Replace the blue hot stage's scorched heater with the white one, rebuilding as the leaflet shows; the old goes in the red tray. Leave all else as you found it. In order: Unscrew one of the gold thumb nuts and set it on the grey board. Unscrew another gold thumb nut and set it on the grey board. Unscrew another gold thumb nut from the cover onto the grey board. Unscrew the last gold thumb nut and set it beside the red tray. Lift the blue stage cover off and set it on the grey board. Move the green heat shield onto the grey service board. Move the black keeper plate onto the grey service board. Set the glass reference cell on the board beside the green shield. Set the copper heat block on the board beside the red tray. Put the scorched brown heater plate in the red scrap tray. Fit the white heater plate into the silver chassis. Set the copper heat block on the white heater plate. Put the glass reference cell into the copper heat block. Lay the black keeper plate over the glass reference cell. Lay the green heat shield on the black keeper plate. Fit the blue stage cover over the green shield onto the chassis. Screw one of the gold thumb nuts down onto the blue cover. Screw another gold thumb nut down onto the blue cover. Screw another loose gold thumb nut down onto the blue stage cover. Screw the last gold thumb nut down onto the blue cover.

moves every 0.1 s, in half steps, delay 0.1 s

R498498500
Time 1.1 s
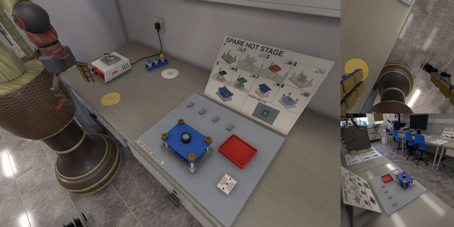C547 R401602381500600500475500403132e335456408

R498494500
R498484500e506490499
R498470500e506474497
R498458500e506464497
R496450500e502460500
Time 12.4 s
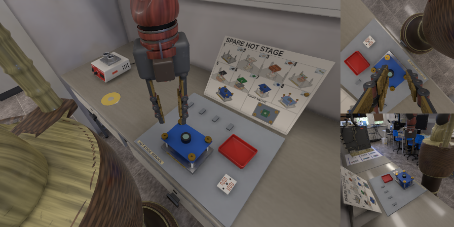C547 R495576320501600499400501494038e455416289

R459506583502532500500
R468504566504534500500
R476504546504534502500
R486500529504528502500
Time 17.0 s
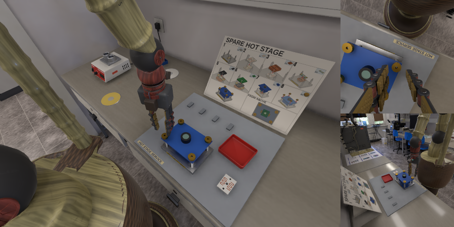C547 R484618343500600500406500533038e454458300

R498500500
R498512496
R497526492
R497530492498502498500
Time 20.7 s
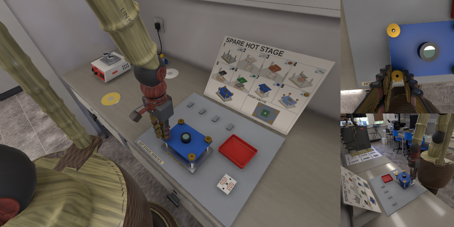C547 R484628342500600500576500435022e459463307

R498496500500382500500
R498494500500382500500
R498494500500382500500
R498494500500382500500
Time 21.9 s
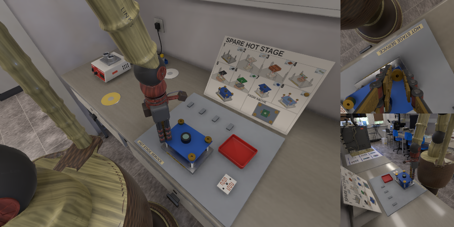C547 R484628342500600500462500593022e459463307

hold
R496494500500496500500
hold
R498496498
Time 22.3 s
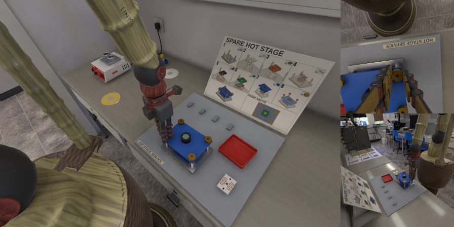C547 R484628342500600500436501577022e459463307

hold
hold
hold
R498496500500504500510
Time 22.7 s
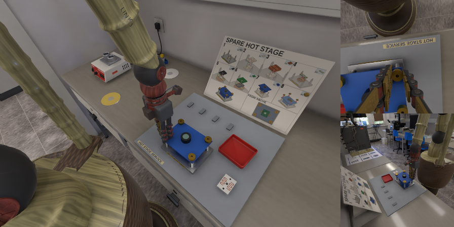C547 R484628342500600500436500576022e459463307

R498494500500508500509
R498494500500522500500
R498494500500544500500
R498494500500576500500
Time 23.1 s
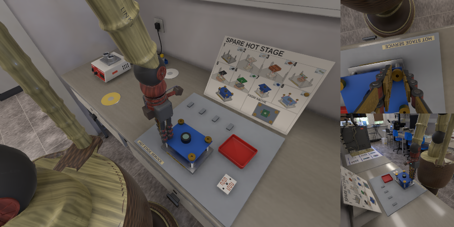C547 R484628342500600500442501582023e459463307

R498498498500604500500
R498498498500616498500
R498498498500618498500
R498496498502618500500
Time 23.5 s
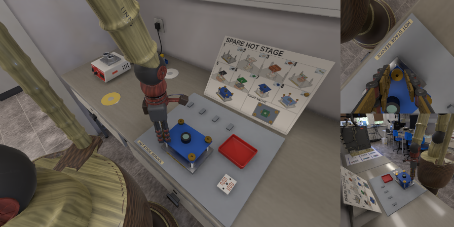C547 R484628342500600499509501600032e459463307

R498496498502618500500
R498496498500618500500
R498498498500618500500
R498498498500618500500
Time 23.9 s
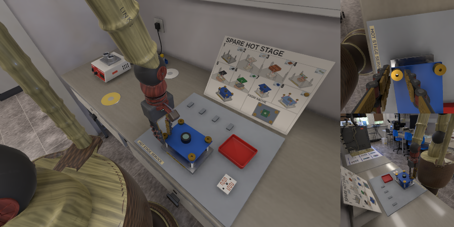C547 R484628342500600500583500556031e459463307

R498498498500618500500
R498496498500618500500
R498496498500618498500
R496496498500618498500
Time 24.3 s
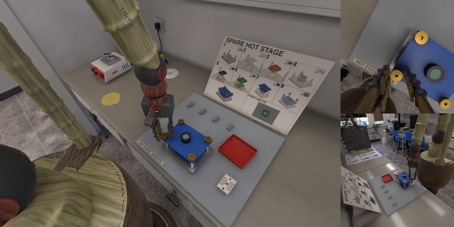C547 R485628342500600500596500471031e459464306

R496498498500618500500
R496498498500618500500
R498498498500618500500
R498496500500618500500
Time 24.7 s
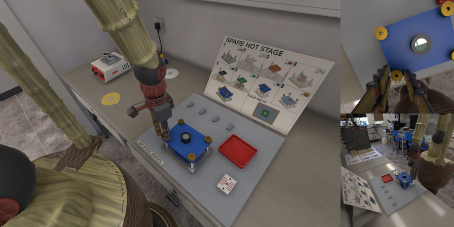C547 R484628341500600500538499408031e458464306

R496496500500618500500
R496496500500618498500
R496496498500618498500
R498496500502618498500
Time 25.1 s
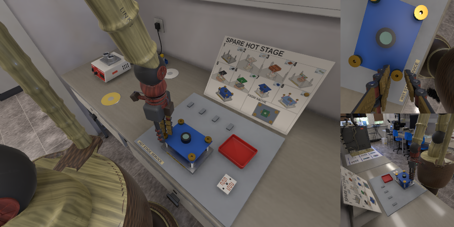C547 R484628341500600499452499412031e458464306

R498498500502610500500
R498498498500568500500
R498498498500524500500
hold
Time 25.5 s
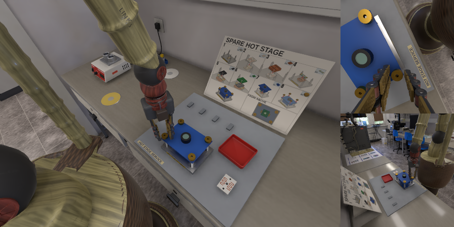C547 R484628341500600500406500467031e458464306

hold
R496496498500498500489
R496496498500494500500
R498498500500490500500
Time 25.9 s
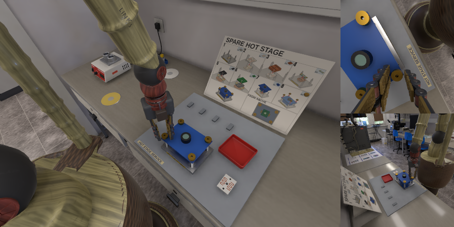C547 R484628341500600500405500468032e458464306

R498498500500486500500
R498498498500478500500
R498496498500464498500
R498496498500432500500
